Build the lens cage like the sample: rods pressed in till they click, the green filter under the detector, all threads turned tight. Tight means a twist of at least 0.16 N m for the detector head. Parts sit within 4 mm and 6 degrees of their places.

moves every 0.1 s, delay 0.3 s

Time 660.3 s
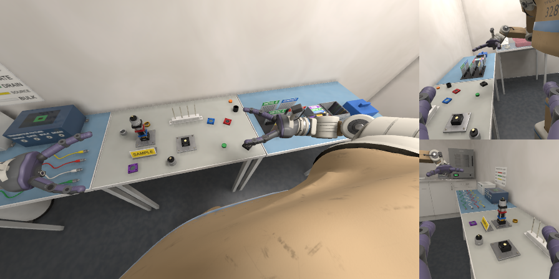C555 R531587328401507511511502599126t500426646i500574647e613585266 L420577289595507529528512405126t500575646i500426647e370557213

R500499499 L501499499
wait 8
Rt500501500i500499500
R501498499t500512500i500488500
R501497499
Rt500510499i500490499
Rt500507499i500490499
Rt500506500i500489500
Rt500506500i500488500
Rt500506500i500488498
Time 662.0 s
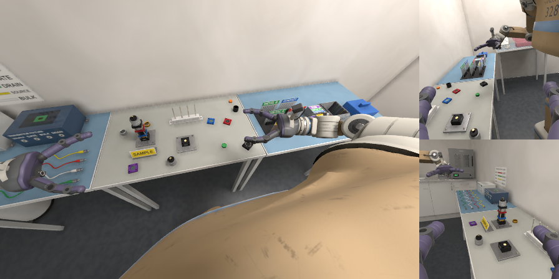C555 R531587328401507511511502599107t500438646i500561647e613585266 L420577289595507529528512405126t500575646i500426647e370557213

Rt500507500i500488494
R500498498t500508500i500487488
R500497497t500508499i500487486
Rt500508496i500489490 L500498498
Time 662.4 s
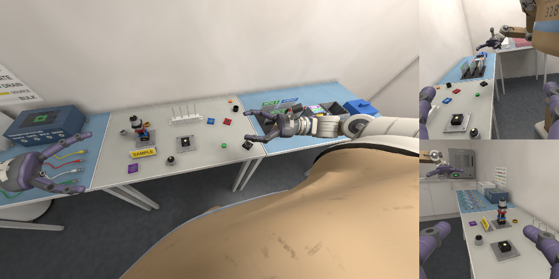C555 R531587328401507511511502599086t500446646i500548646e613585266 L420577289595507529528512405126t500575646i500426647e370557213

Rt500508493i500490495
R501499499t500509490i500490499
Rt500512488i500489500
Rt500510491i500495500
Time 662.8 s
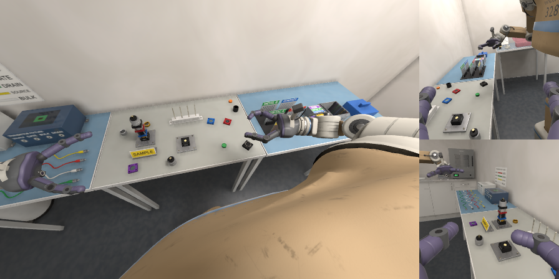C555 R531586328401507511511502599058t500456645i500531632e613584265 L420577289595507529528512405126t500575646i500426647e370557213

R500495499t500508495i500495500e500496501 L501495499e502499505
R500488499t500505499e501489501 L501488499e505496508
R500484499t500505500e501484501 L501484499e506493510
R500485499t500508500e501485501 L500485498e506493510
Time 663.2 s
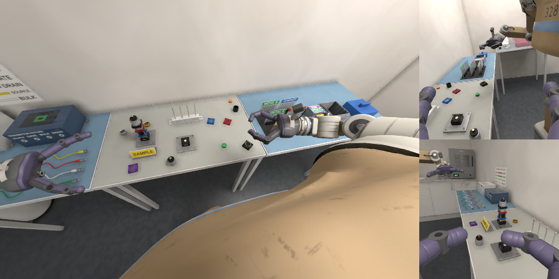C555 R531586328401507511511502599034t500470631i500520631e613584265 L420577289595507529528512405126t500575646i500426647e370557213

R501491499t500506500e500491501 L501492498e505497509
Rt500505500e500498501 Le503500507
Rt500499499i500499499
Rt500501499i500495498
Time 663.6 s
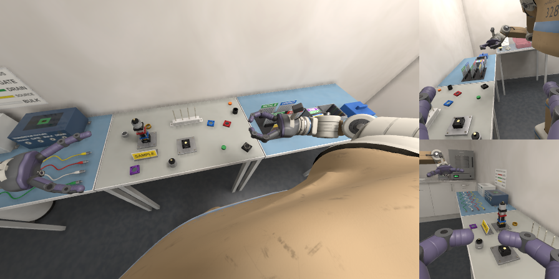C555 R531586328401507511511502599024t500477630i500517631e614584265 L419577289595507530529512405126t500575646i500426647e372561216

Rt500500499i500499500
Rt500503499i500497498
Rt500502501i500502501 B504504507
B511513522
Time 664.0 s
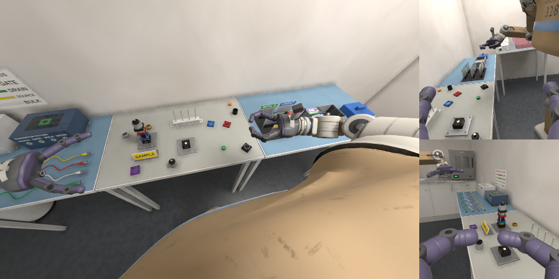C555 R531586328401507511511502599020t500480630i500516630e614584265 L419578289595507529528512405126t500575646i500426647e373562217

B519523539
B525532553
Ri500501500 B529537561
B531539564
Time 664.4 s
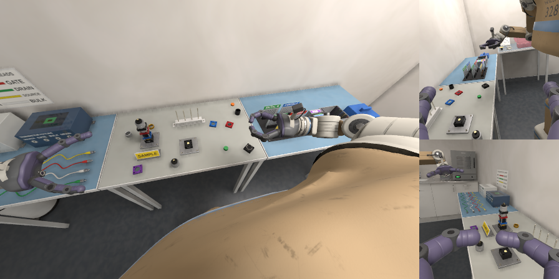C555 R530587328401507511511502599017t500482630i500515630e612584266 L419577289595507529528512405126t500575646i500426647e371561218

B529536561
R503499497 B524531552
B518522538
B510512520
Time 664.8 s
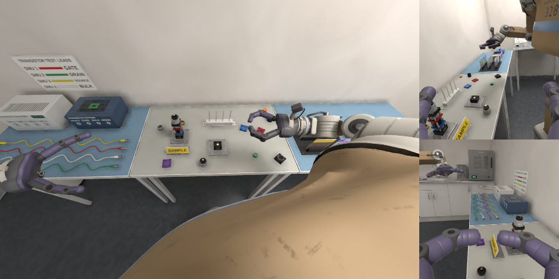C555 R531586328401507511511502599018t500483630i500517631e614584265 L419578289595507529529512405126t500575646i500426647e373561217

hold
hold
hold
hold
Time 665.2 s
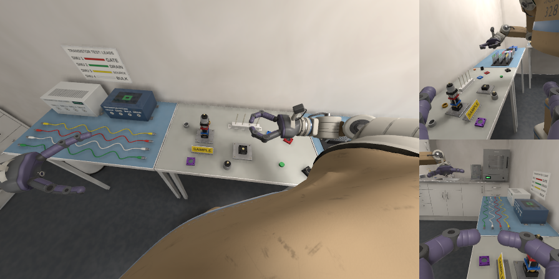C555 R532586327401507511511502599018t500483630i500517631e616584264 L420578289595507529529512405126t500575646i500426647e375562217

hold
hold
hold
hold
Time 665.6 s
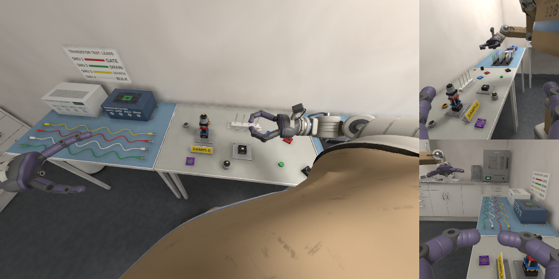C555 R531586328401507511511502599018t500483630i500517631e613584265 L419577289595507529528512405126t500575646i500426647e372562217

hold
R500499502501501499500
R499500509504504498500
R498502518507507497500
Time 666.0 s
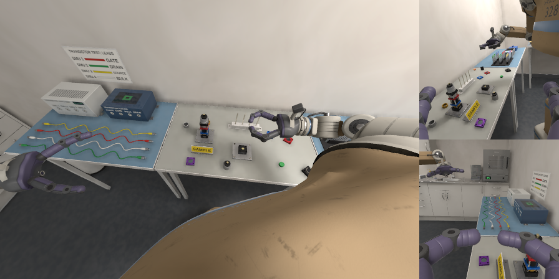C555 R531586328401507511511502599018t500483630i500517631e614584265 L420577289595507529528512405126t500575646i500426647e373562217

R498502527510511495500
R500501536512515494500
R503500545514518492500e486514509
R506499552516521490500e483516512
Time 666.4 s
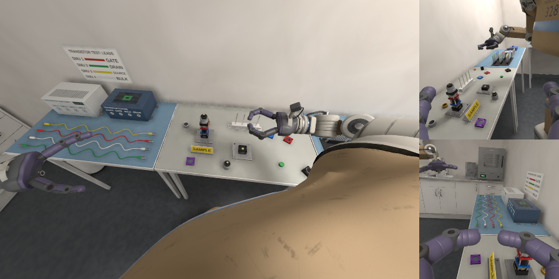C555 R530587332402509517517496599018t500483630i500517631e613585266 L420578289595507529528512405126t500575646i500426647e373562217

R511496557516524489500e481516513
R518492561515528488500e478516514
R524489559512530487500e476516516
R531487557509532487500e474516519
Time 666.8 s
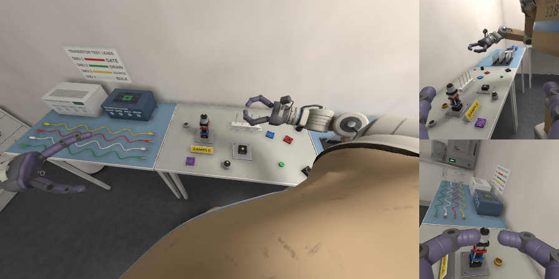C555 R531588353411513543539473588018t500483630i500517631e607590270 L420577289595507529528512405126t500575646i500426647e373562217

R535488550505532487500e472514521
R538489543501533487500e469512523
R538492532496531489500e468510524
R537495522492528491500e467508525
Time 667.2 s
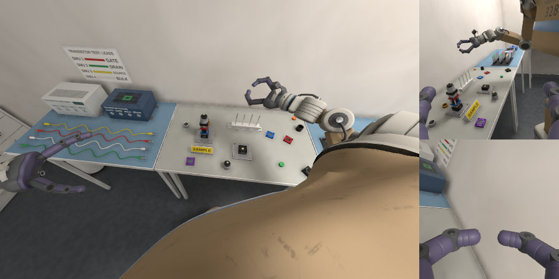C555 R542584380440516578563449559018t500483630i500517631e598597277 L420578289595507529528512405126t500575646i500426647e373562217

R533499511488525492500e467506525
R530505501484522494500e469503524
R530510494481521497500e472500522
R532519489477520503500e473498521
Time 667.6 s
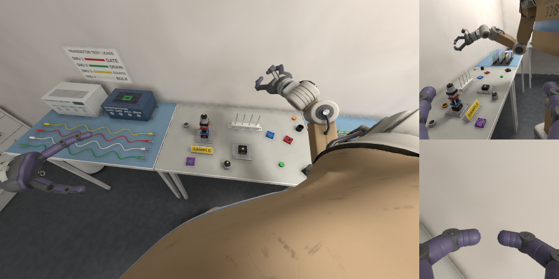C555 R559582396483527595573439530018t500483630i500517631e585601287 L420578289595507529528512405126t500575646i500426647e373562217

R530535485472519511500e474495521
R520548482469516518500e475493521
R501550480470509522500e474493519
R485542479473504522500e477492516
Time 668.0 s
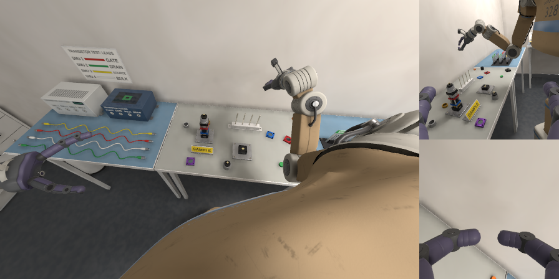C555 R573588395512553584579444524018t500483630i500517631e570602296 L420578289595507529528512405126t500575646i500426647e373562217

R477531481479501519500e482492513
R479519485485499514500e487494509
R486510490491499509500e493496506
R494502496
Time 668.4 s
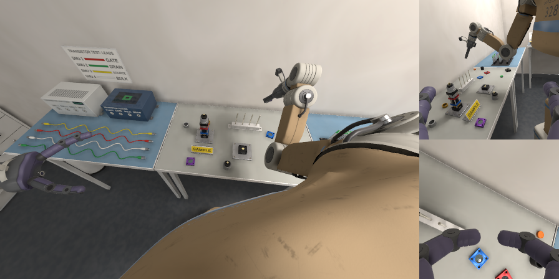C555 R574610386501585552594482528018t500483630i500517631e557599303 L420578289595507529528512405126t500575646i500426647e373562217

hold
R501499499
hold
hold
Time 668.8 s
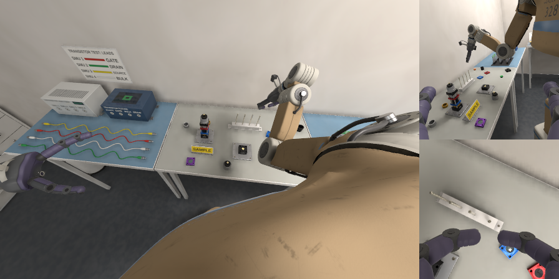C555 R567616382488591539595500531018t500483630i500517631e554598305 L420578289595507529528512405126t500575646i500426647e373562217

R501504500
R500511501
R500520503500499500500
R500527504
R500531505
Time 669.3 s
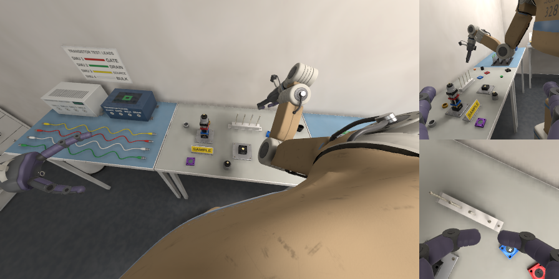C555 R567617382488591539595500531018t500483630i500517631e554598305 L420578289595507529528512405126t500575646i500426647e373562217

R500531504
R500523503
R500514502
R500506500
